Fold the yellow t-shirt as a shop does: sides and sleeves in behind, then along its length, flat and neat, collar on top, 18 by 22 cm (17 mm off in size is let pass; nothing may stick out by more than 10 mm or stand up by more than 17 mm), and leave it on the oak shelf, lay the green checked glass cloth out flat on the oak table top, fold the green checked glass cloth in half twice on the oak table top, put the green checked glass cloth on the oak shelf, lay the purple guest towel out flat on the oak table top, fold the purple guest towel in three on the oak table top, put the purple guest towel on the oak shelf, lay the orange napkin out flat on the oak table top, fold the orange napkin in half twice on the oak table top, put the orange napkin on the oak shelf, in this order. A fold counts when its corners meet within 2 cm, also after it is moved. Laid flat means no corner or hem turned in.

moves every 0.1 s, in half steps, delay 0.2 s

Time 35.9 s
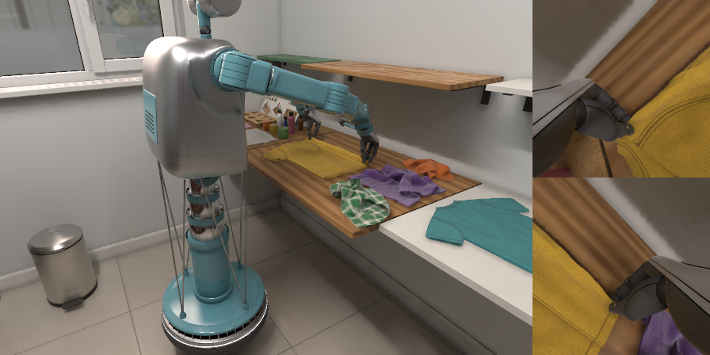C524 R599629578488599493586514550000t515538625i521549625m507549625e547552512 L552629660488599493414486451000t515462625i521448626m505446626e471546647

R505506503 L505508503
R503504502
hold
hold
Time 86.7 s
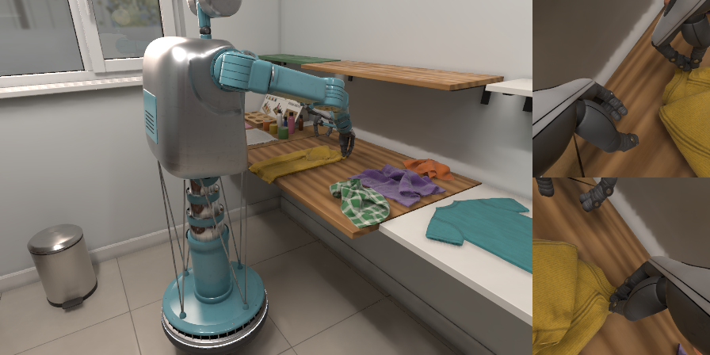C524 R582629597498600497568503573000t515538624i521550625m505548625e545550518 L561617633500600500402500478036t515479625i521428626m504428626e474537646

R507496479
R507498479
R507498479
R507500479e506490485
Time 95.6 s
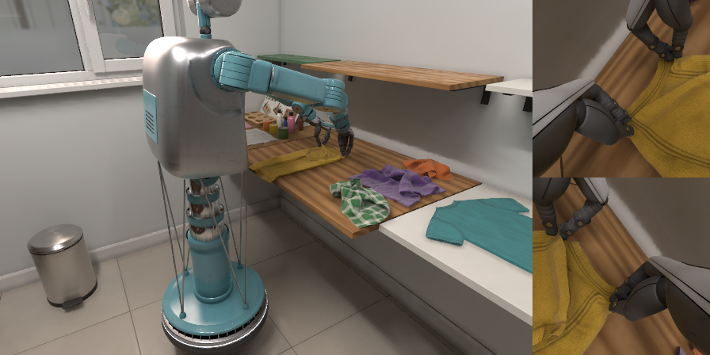C524 R581628599501600500568499573000t515538624i521550625m505548625e545550518 L561628630501600500402501478000t515464624i521450625m505450626e472551643

R487468490506500494500 L488472493502500492500
R484470488507500495500 L484472491501500491500
R481470489508500493500 L482472492502500489500
R481470489507500492500 L480472491502500489500
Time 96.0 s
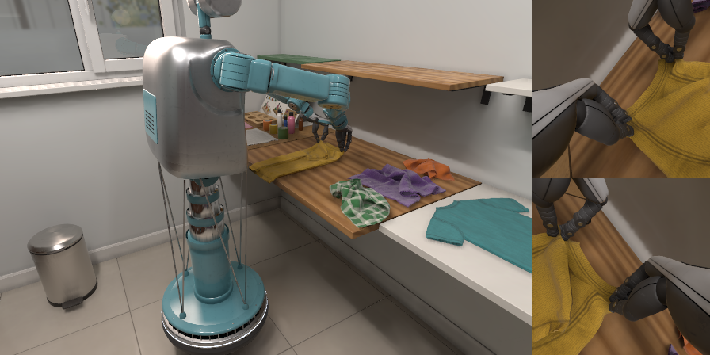C524 R578622598505600505568493573000t515538624i521550625m505548625e548547512 L558622628507600502403507478000t515464624i521450625m505450626e469549648

R479470488507500492500 L479474488502500489500
R479472488508500493500 L479474488503500490500
R480474486508500493500 L479474488503500490500e481494517
R480474486508500493500 L479474488502500489500e479494516
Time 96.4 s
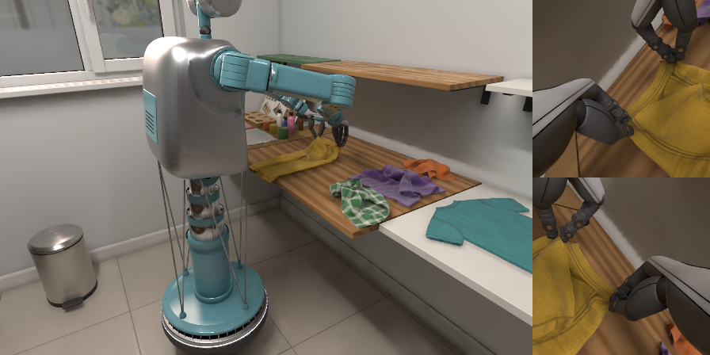C524 R574616596511599511567485572000t515538624i521550625m505548625e550546505 L554616626515599503404515478000t515464624i521450625m505450626e463548653

R477472487508500493500 L479474488502500489500e479498516
R476474486509500492500 L477476487503500490500e478502515
R477478484507500492500 L477480487503500490500e479504513
R474478485507500492500 L476480486503500488500e479504513
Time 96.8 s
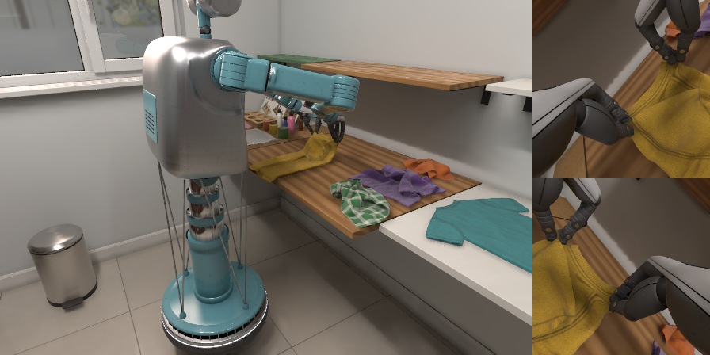C524 R570610593516597517566476571000t515538624i521550625m505548625e551546498 L550611624523597505405523478000t515464624i521450625m505450625e459548656

R474480485508500493500 L475480488502500489500e480504511
R474480485508500493500 L474480485503500490500
R475478483507500492500 L476480486503500490500
R473480482507500492500e499498481 L474482485502500489500
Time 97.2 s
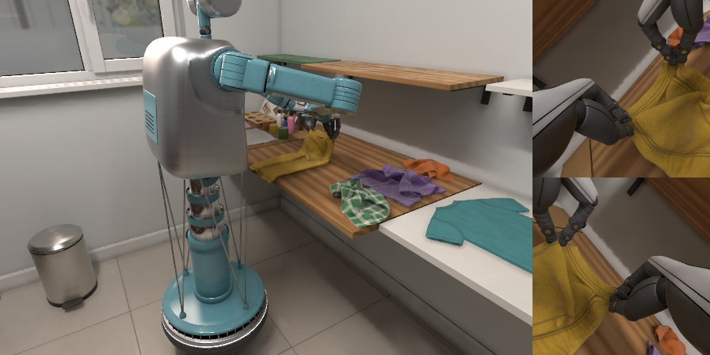C524 R564605590521595523565468569000t515538624i521550625m505548625e551547493 L545606621531595507407531479000t515464624i521450625m505450625e455549659

R474480485508500493500 L476480486502500489500
R476482486507500495500 L477482487503500490500
R480486486506500494500 L481486489502500492500
R486490492 L488490493
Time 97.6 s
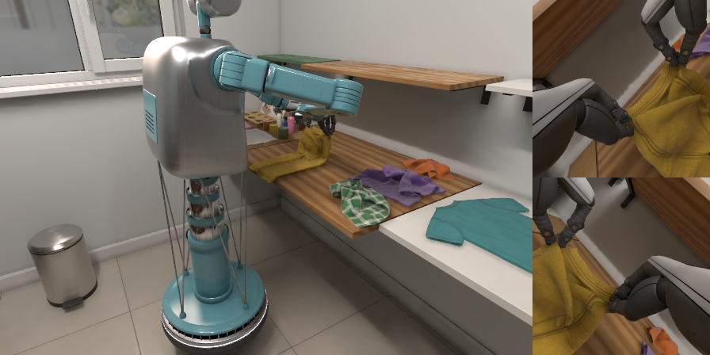C524 R559600587526592529563461567000t515538624i521550625m505548625e551547488 L540601618538592509410539479000t515464624i521450625m505450625e450550661

R493494496501500498500 L493494496501500498500
hold
hold
hold
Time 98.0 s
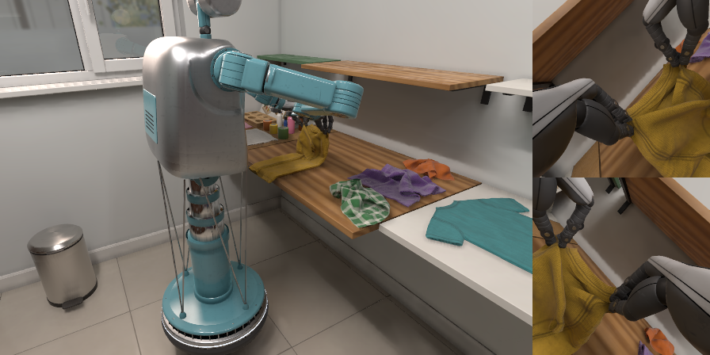C524 R557598585529591530562458566000t515538624i521549625m505548625e550548486 L538600617541591510412542480000t515464624i521450625m505450625e449551661

hold
hold
hold
hold
hold
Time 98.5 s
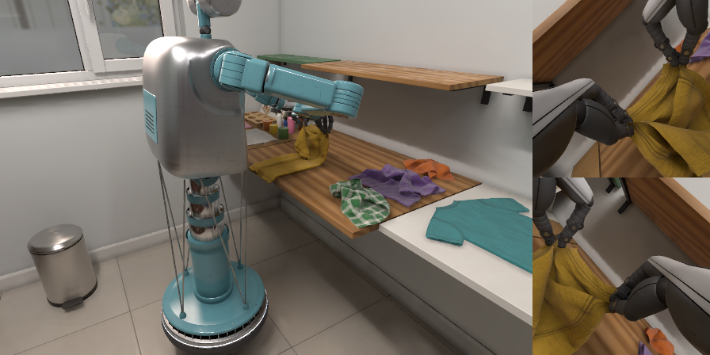C524 R557598585529591530562458566000t515538624i521549625m505548625e550548486 L538600617541591510412542480000t515464624i521450625m505450625e449551661

hold
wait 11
R502500501 L503500502 B499500500
R505500503 L505500503 B497500500
R507498504 L505500503 B496500500
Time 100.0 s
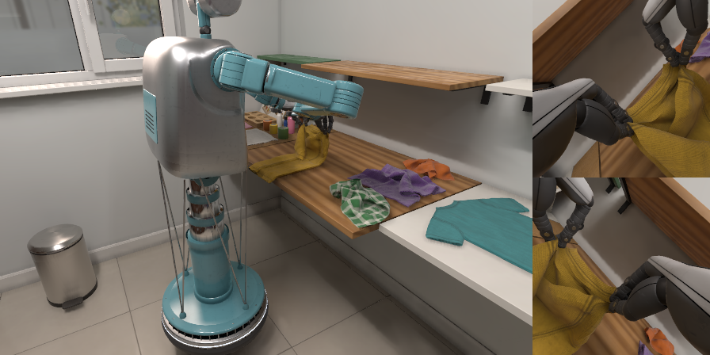C524 R557598585529591530562458566000t515538624i521549625m505548625e550548486 L538600617541591510411542480000t515464624i521450625m505450625e449551661

R507498504 L507498504 B495500500
R510500506 L510500506 B494500500
R512500507 L514500508 B493500500
R514500508501500498500 L516500509 B492500500
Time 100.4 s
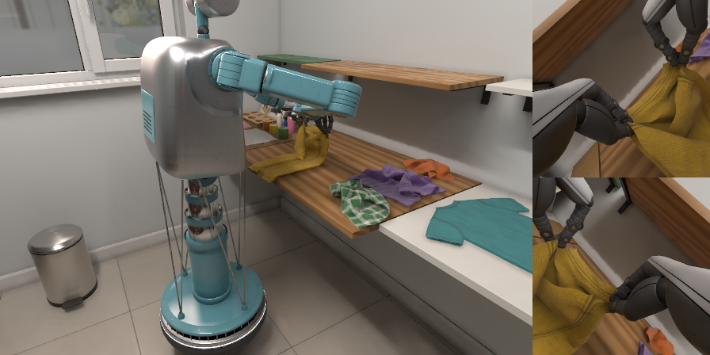C524 R557598585529591530562458566000t515538624i521549625m505548625e549547486 L538600616541591510411542480000t515464624i521450625m505450625e448551660

R516500512 L516498509 B491500500
R516500512 L516500512e506492501 B490500500
R519498511 L518500513e507490500 B490500500
R521498512 L521500512e508494498 B489500500
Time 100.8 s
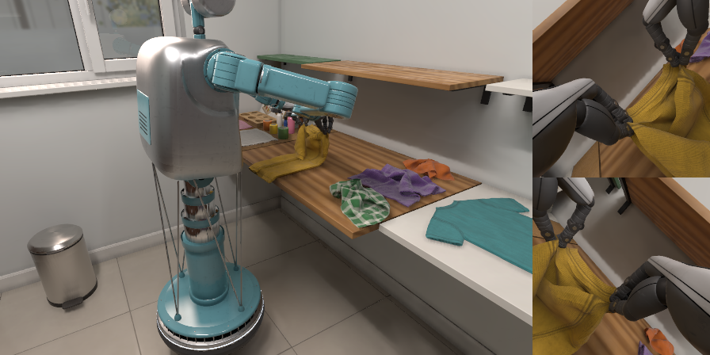C524 R557598585529591531562458566000t515538624i521549625m505548625e546548485 L538600617541591510412542480000t515464624i521450625m505450625e446550658

R523500513 L524498511e508496498 B487500500
R523502513 L523500513e508496498 B486500500
R524498514 L524498514e509496496 B486500500
R526498515 L526500515e509496496 B486500500
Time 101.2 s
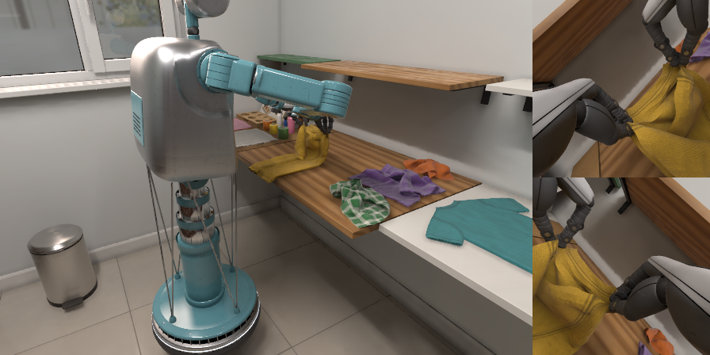C524 R557599585529591531562458566000t515538624i521549625m505548625e542547484 L538600617541591510411542480000t515464624i521450625m505450625e443549655

R528500516 L528500516e509496496 B485500500
R528500516 L528500516e512496495 B484500500
R528500516e503490515 L528500516e513496494 B484500500
R529500517 L528500519e513496494 B484500500
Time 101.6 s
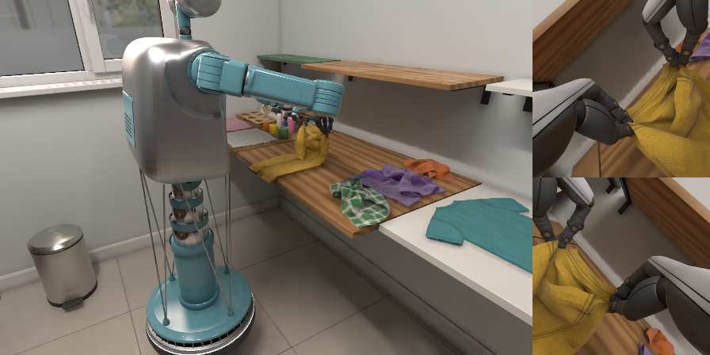C524 R557598585529591531562458566000t515538624i521549625m505548625e536546484 L538600617541591509411542480000t515464624i521450625m505450625e440548651

R531500518 L529500517e514496492 B484500500
R529500517 L529500517e514496492 B484500500
R528498516 L529498517e514496492 B483500500
R530500515 L529500517e515496490 B483500500
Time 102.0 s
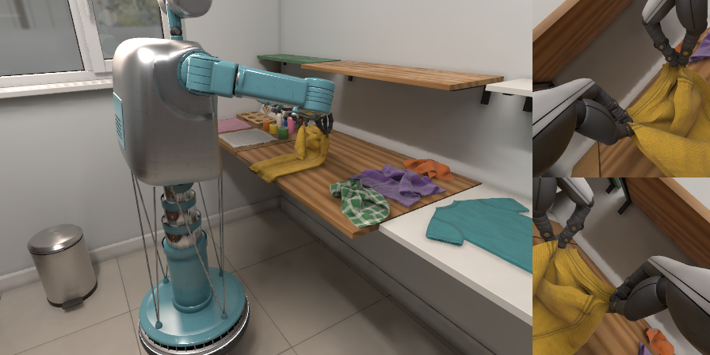C524 R557598585529591531562458566000t515538624i521549625m505548625e531545484 L538600617541591510411542480000t515464624i521450625m505450625e437547646

R529500517 L529500517e515496490 B483500500
R529500517 L529500517e515496490 B484500500
R528500516 L528500516e516498488 B484500500
R528500516 L528498516e514498487 B485500500
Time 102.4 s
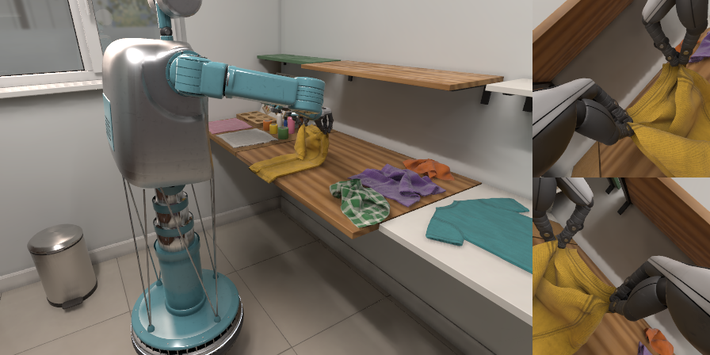C524 R557598585529591531562458566000t515538624i521550625m505548625e524544484 L538600617541591510411542480000t515464624i521450625m505450625e434546640

R526500515 L526498515e516498488 B485500500
R526500515 L525502517e516496488 B485500500
R526500515 L526502515 B486500500
R524498514 L524498514 B487499500
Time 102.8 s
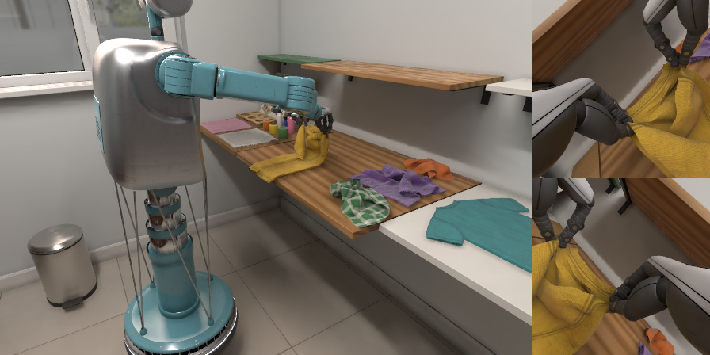C524 R556599585529591531562458566000t515538624i521550625m505548625e517543485 L538600617541591510411542480000t515464624i521450625m505450625e431546634

R524500511 L523500513 B487499500
R521500512 L523500513 B488500500
R519500511 L519498511 B489501500
R518500513 L516500512 B490500500
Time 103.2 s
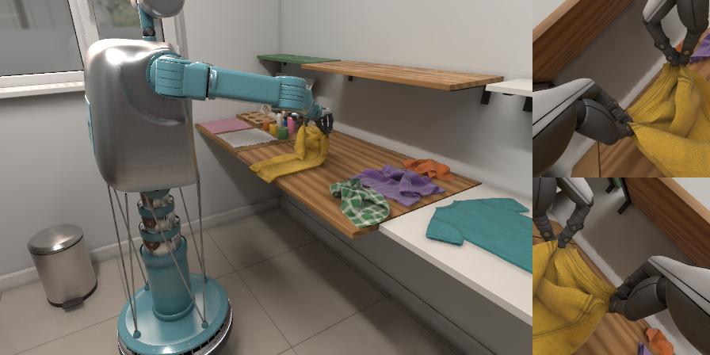C524 R557598585529591531562458566000t515538624i521550625m505548625e511543486 L538600616541591510411542480000t515464624i521450625m505450625e430545628

R517500510 L517500510 B491500500
R515500506 L517500507 B492500500
R512500507 L512500507 B493500500
R509500508 L510500506 B494500500
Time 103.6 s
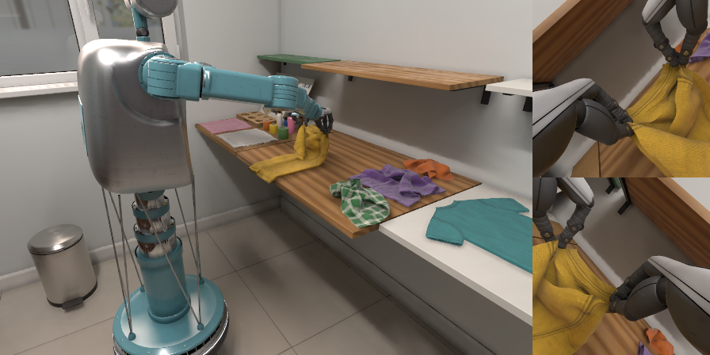C524 R557598585529591531562458566000t515538624i521550625m505548625e506543488 L538600616541591510411542480000t515464624i521450625m505450625e429545623

R509500505 L509500505 B495500500
R510500503 L507500504 B496500500
L505500503 B497500500
R503500502
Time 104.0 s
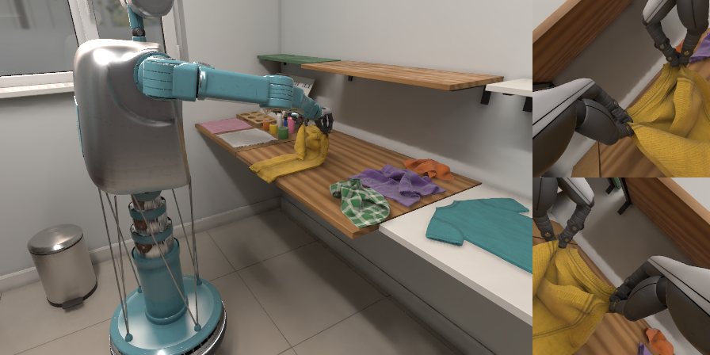C524 R557598585529591531562458566000t515538624i521550625m505548625e503543489 L538600616541591510411542480000t515464624i521450625m505450625e428545619

hold
hold
hold
hold
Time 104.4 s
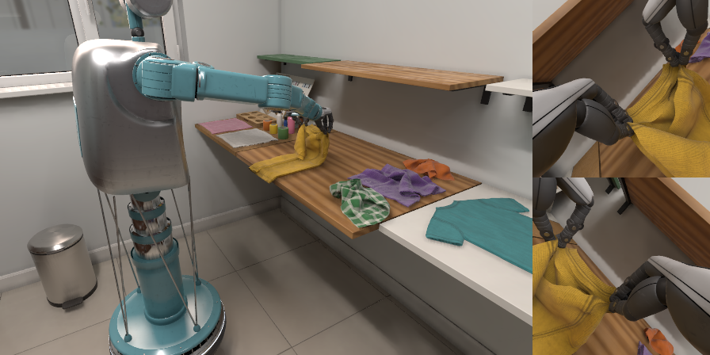C524 R557598585529591531562458566000t515538624i521550625m505548625e502543490 L538600616541591510411542480000t515464624i521450625m505450625e428545618

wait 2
R498500499 L498500499 B501500500
R495500497 L495500497 B502500500
R495500497 L493500496 B503500500
R493500496 L491500495 B505500500
R491500492 L490500494 B506500500
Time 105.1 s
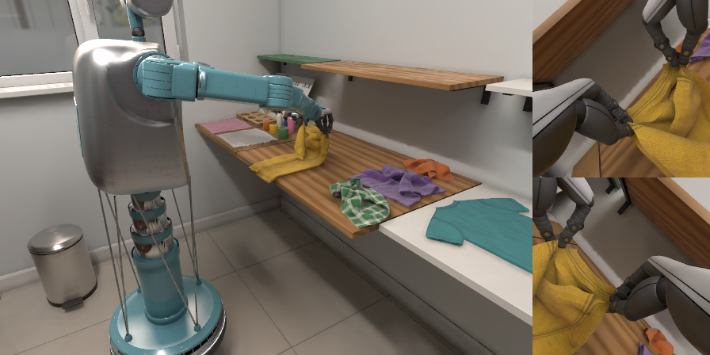C524 R556598585529591531562458566000t515538624i521550625m505548625e503543489 L538600616541591510411542480000t515464624i521450625m505450625e428545619

R489502491 L490500494 B507500500
R484500491 L486500492 B508500500
R483500490 L483500490 B509500500
R483500490 L483502490 B510500500
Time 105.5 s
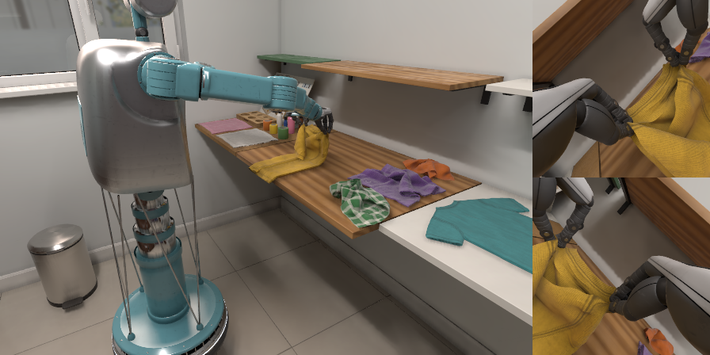C524 R557598585529591531562458566000t515538624i521550625m505548625e506543488 L538599616541591510412542480000t515464624i521450625m505450625e428545622

R481500489 L481500489 B511500500
R479500488 L479500488 B512500500
R477500487 L477500487 B512500500
R476500486 L476500486 B513500500
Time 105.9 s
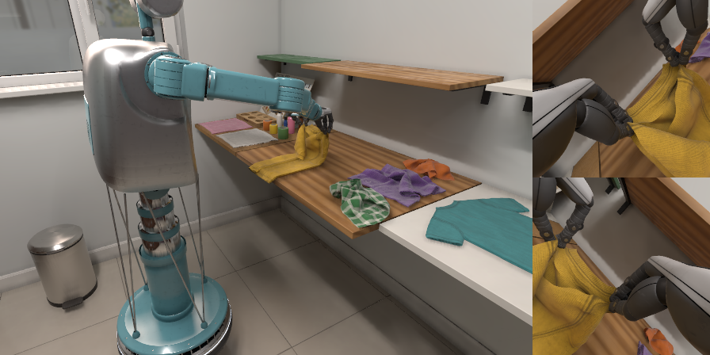C524 R557598585529591531562458566000t515538624i521550625m505548625e511544486 L538600616541591510412542480000t515464624i521450625m505450625e429546627

R474502485 L474500485 B514500500
R474502485e505498480 L472500484e485498514 B515500500
R472500484e505496480 L472500484 B515500500
R471500483e503498479 L472500484 B516500500
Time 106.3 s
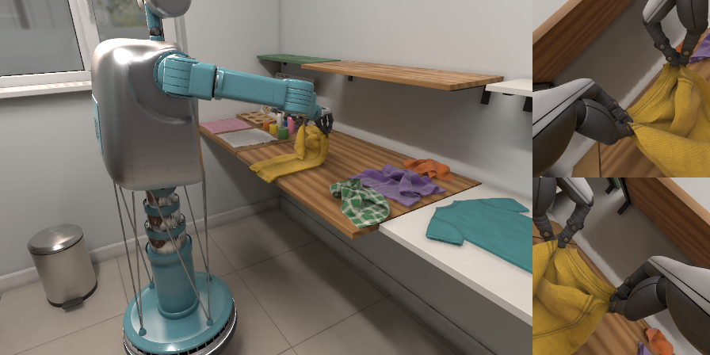C524 R556598585529591531562458566000t515538624i521550625m505548625e516545484 L537600616541591510412542480000t515464624i521450626m505450625e430547633

R471500483 L471500483 B516500500
R471502483 L471500483 B516500500
R471500483 L471502483 B517500500
R469500482 L470500480 B517500500
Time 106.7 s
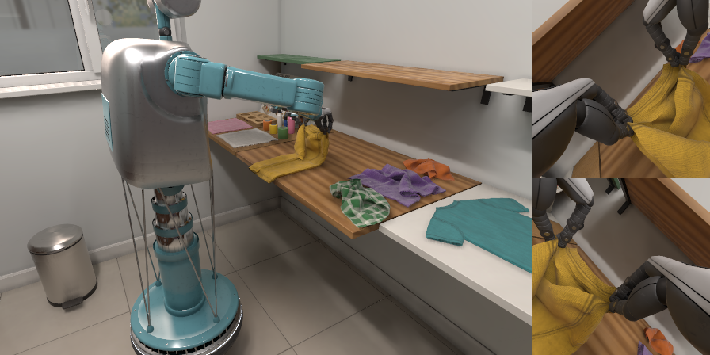C524 R556598585529591531562458566000t515538624i521550625m505548625e523544483 L537599616541591510412542480000t515464624i521450626m505450625e433547639

R471500483 L471500483 B517500500
R471500483 L471500483 B516500500
R471500483 L471500483 B516500500
R471500483 L471500483e489498507 B516500500
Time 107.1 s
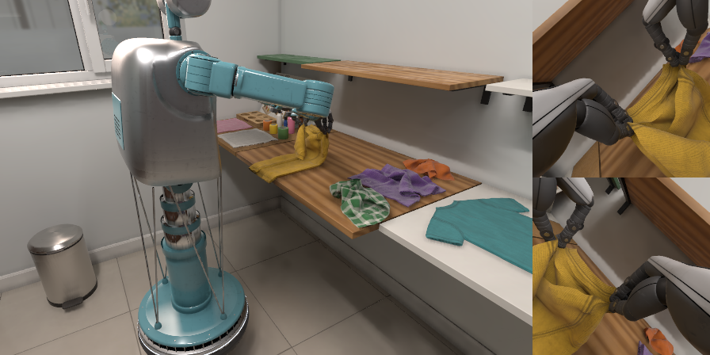C524 R556598585529591531562458566000t515538624i521550625m505548625e530546483 L537599616541591510412542480000t515464624i521450626m505450625e436548645

R472500484 L471500483 B516500500
R472500484e500498488 L472500484 B515500500
R472500484e500498488 L472502484 B515500500
R474500485e500500488 L474500485 B514500500
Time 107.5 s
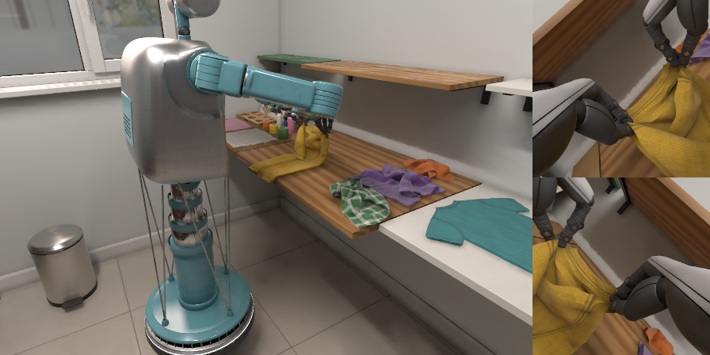C524 R556598585529591531562458566000t515538624i521550625m505548625e536547483 L537599616541591510412542480000t515464624i521450626m505450625e439549650

R476502486 L476502486 B513500500
R476500486 L477500487 B513500500
R477500487 L477500487 B512500500
R481502489 L481500489 B511500500
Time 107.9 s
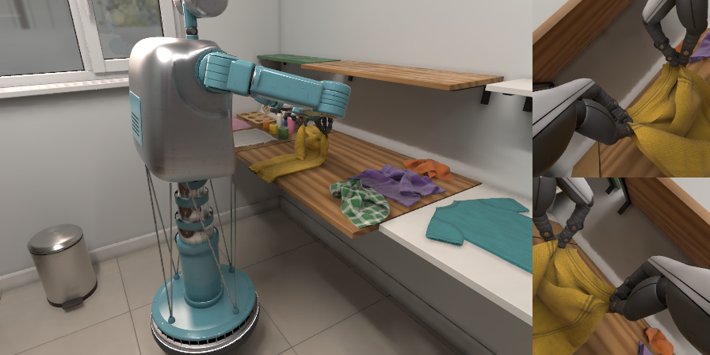C524 R556598585529591531562458566000t515538624i521550625m505548625e541547483 L537600616541591510412542480000t515464624i521450626m505450625e442550654

R483500490 L481500489 B510500500
R484498491 L483500490 B509500500
R484500491 L486500492 B508500500
R486500492 L488500493 B507500500
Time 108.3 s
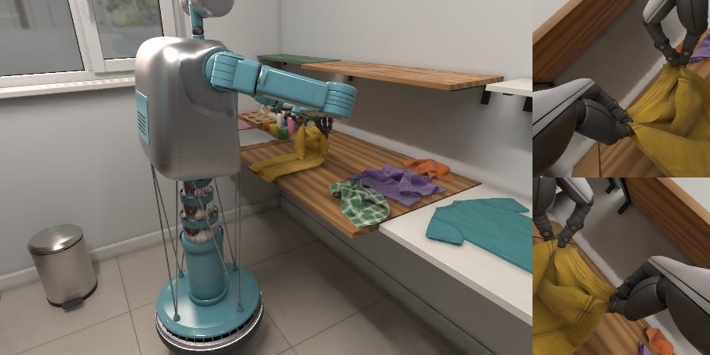C524 R556598585529591531562458566000t515538624i521550625m505548625e545548484 L537600616541591510412542480000t515464624i521450626m505450625e445551658

R490500494 L490500494 B506500500
R493500496 L491500495 B504500500
R493500496 L495500497 B503500500
R495500497 L495500497
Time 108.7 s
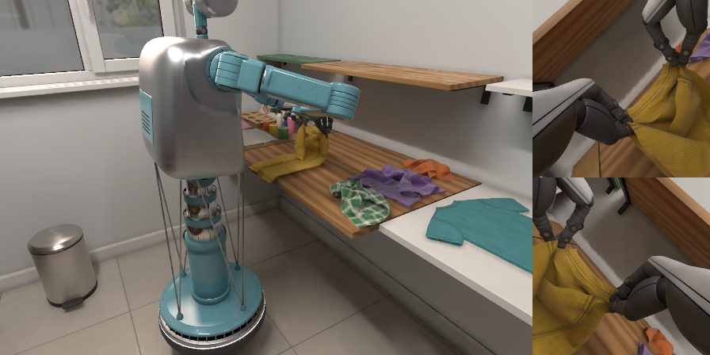C524 R556598585529591531562458566000t515538624i521550625m505548625e547549485 L537600616541591510412542480000t515464624i521450626m505450625e446552659

hold
hold
hold
hold
